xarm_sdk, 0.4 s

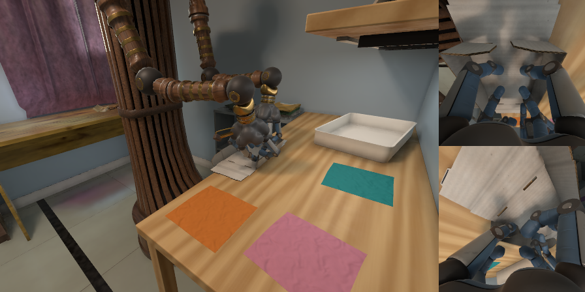R 649 -52 832, -3 37 -93, -5 93 37, 14, tips 0 1 178, 34 0 132, 0 35 132, -34 0 132. L 601 74 828, 2 -24 -97, 66 73 -17, 55, tips 0 37 179, 38 1 179, 0 -37 179, -37 0 179. Base. Camera 1010 -642 1178, -62 68 -40, 75 66 -4
right.set_servo_cartesian([648.5, -51.8, 831.6, 158.3, -0.6, -176.4])
right.set_gripper_position(62)
right.move_thumb(0.0, 0.7, 178.1)
right.move_index(33.9, 0.1, 132.3)
right.move_middle(-0.1, 34.7, 132.4)
right.move_ring(-33.9, 0.2, 132.4)
left.set_servo_cartesian([601.0, 73.8, 827.7, -170.1, 10.1, 139.7])
left.set_gripper_position(238)
left.move_thumb(0.0, 36.9, 178.6)
left.move_index(37.7, 0.5, 178.7)
left.move_middle(0.4, -37.4, 179.1)
left.move_ring(-37.3, 0.0, 178.9)
base.move(0.0, 0.0, 0.0)

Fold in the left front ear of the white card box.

right.set_servo_cartesian([645.9, -54.2, 849.2, 158.3, -0.6, -176.4])
right.set_gripper_position(59)
right.move_thumb(0.0, 0.9, 178.0)
right.move_index(33.8, -0.1, 132.0)
right.move_middle(0.0, 34.9, 132.2)
right.move_ring(-34.1, -0.1, 132.2)
left.set_servo_cartesian([599.7, 72.7, 819.2, -169.3, 10.6, 139.7])
left.set_gripper_position(284)
left.move_thumb(0.0, 47.2, 182.1)
left.move_index(45.4, -2.2, 181.1)
left.move_middle(0.4, -37.8, 179.2)
left.move_ring(-37.7, 0.0, 179.2)
base.move(0.1, 0.0, 0.0)
